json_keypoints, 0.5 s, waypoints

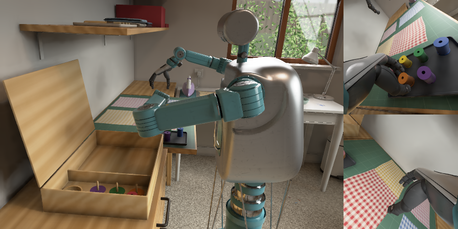R 514 -437 193, 0 0 -100, 97 22 0, 73, tips 15 3 125, 21 91 125, 4 91 125. L 457 -109 43, 1 0 -100, -55 84 0, 40, tips 15 -19 124, 24 -74 125, 6 -74 125. Base. Camera 162 1010 532, 18 -93 -32, -98 -20 4
{"right": {"points": [513.5, -436.6, 312.9, 468.3, -447.2, 192.9, 558.8, -426.3, 192.9], "thumb": [14.7, 2.9, 124.5], "index": [21.0, 90.6, 125.5], "middle": [4.1, 90.9, 125.4]}, "left": {"points": [455.9, -108.9, 162.9, 440.1, -83.7, 42.8, 472.9, -134.0, 43.0], "thumb": [15.0, -19.2, 124.4], "index": [23.6, -74.3, 125.4], "middle": [6.4, -74.1, 125.0]}, "base": [0.0, 0.0, 0.000]}

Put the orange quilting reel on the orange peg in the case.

{"right": {"points": [513.5, -436.6, 312.8, 468.3, -447.1, 192.8, 558.8, -426.3, 192.8], "thumb": [14.8, 3.5, 124.8], "index": [21.0, 90.8, 125.5], "middle": [4.1, 90.8, 125.4]}, "left": {"points": [453.5, -108.8, 161.6, 440.9, -88.4, 41.5, 467.5, -129.2, 41.7], "thumb": [15.1, -25.6, 124.4], "index": [23.6, -67.8, 125.4], "middle": [6.4, -68.2, 125.0]}, "base": [0.0, -0.1, 0.000]}
